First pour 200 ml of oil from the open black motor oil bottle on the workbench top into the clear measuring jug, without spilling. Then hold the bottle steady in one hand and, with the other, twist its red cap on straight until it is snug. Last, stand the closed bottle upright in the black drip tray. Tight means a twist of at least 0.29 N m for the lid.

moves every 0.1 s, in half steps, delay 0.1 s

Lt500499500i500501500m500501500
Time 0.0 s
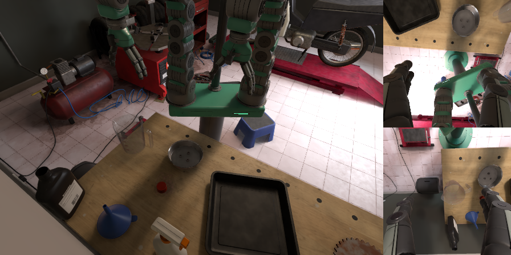C546 R444597421500600500586500449126t500425646i512574647m488574647e474526476 L538597401500600500414500551126t500575645i512426647m488426647e568529456

R496502495498500501500t500506500i500494500m500494500 L495504497t500494500i500506500m500506500
R491506486496498501500t500512500i500489500m500489500 L489514491t500488500i500512500m500512500
R482514472492496503500i500489500m500489500 L479530480t500488500i500512500m500512500
R473522458487494504500t500510499i500490499m500490499 L466544467t500490500i500511500m500511500
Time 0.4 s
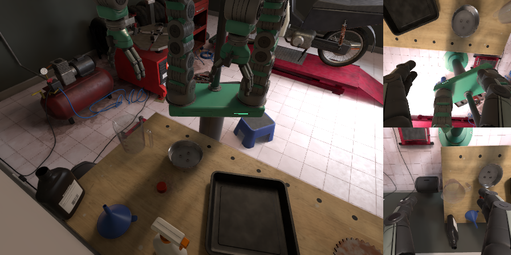C546 R443598419500600498587500450115t500433646i512566647m488566647e473526476 L536599400500600500414500551115t500567646i512435647m488435647e568530455

R463530445481492506500t500507500i500489500m500489500 L455560458t500493500i500511500m500511500
R457534434479490507500t500506500i500489500m500489500 L446572451t500495500i500511500m500511500
R453538429478490509500t500505500i500495500m500495500 L440578446t500495500i500511500m500511500
R451538428476490510500t500506500i500496500m500496500 L439578444t500494500i500511500m500511500
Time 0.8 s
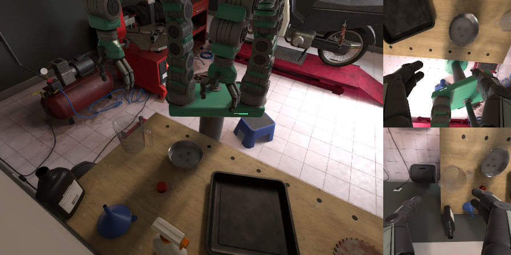C546 R433606404495599484590497457092t500443646i512552647m488552647e466530471 L524614389501600500414500551091t500557646i512449647m488449647e556539442

R451536430473492509500t500499500i500499500m500499500 L440578446t500493500i500511500m500511500
R451536428473490509500t500505501i500491500m500491500 L437576445t500492500i500504500m500504500
R453538429476490510500t500500499i500498500m500498500 L437576443t500491500i500505500m500505500
R453542429476490510500t500502500i500499500m500499500 L437574443t500491500
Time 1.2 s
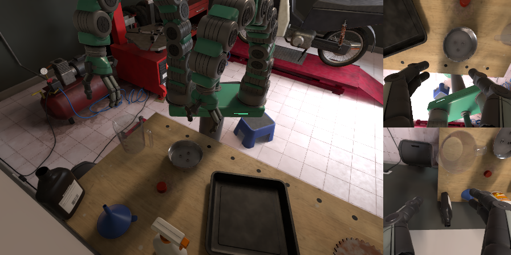C546 R423613389491594467593496464083t500447646i512547647m488547647e457535467 L511631377501600500414500551074t500548646i512458647m488458647e545550429

R453544429474490511500t500515499i500492500m500492500 L437578445t500500499i500501500m500501500
R454546431473490509500t500503500i500502500m500502500 L437576445t500494499i500508499m500508499
R456548432473490509500 L437576445t500499500i500502500m500502500
R456552432472490511500 L437576445t500495500i500501500m500501500
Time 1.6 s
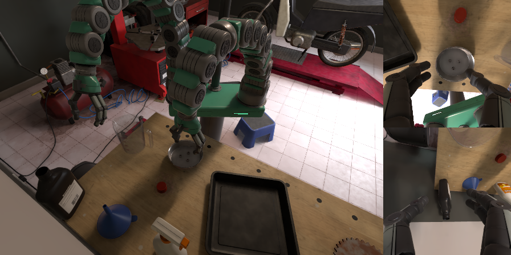C546 R414621375489587452595496471075t500454646i512546647m488546647e449540463 L499645367501600501414500551064t500544645i512462647m488462647e537561418

R457554434472490511500t500497500 L437574443
R459554434473490509500 L439576444
R460550437475490508500 L443570447
R465544444478490509500 L448562452
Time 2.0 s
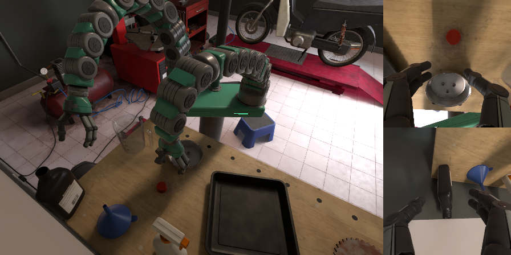C546 R405633360488577437598498478083t500449646i512550647m488550647e436551459 L486661356501600501414500551062t500541645i512462647m488462647e526580405

R473536458482494508500 L458550463
R482526472487496504500 L473534477
R489514485492498503500 L487516485
L494506494
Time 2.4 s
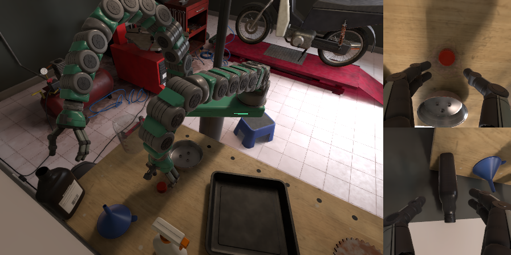C546 R400639352488569428599500483083t500449646i512550647m488550647e427562456 L478670349500600500414500551062t500540645i512462647m488462647e520597396

R500500500498500501500
hold
hold
hold
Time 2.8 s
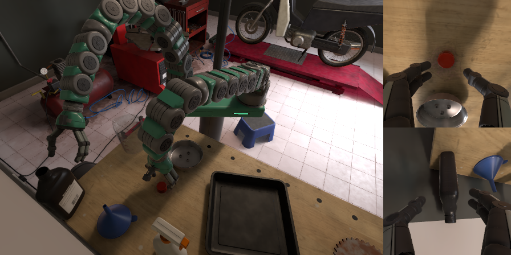C546 R400639352488568428599500483083t500449646i512550647m488550647e426563456 L478670349500600500414500551062t500540645i512462647m488462647e519599396

hold
R500506494 L499502496
R501514485 L498506494
R499526473 L497512492
R498534461500498500500 L497516491
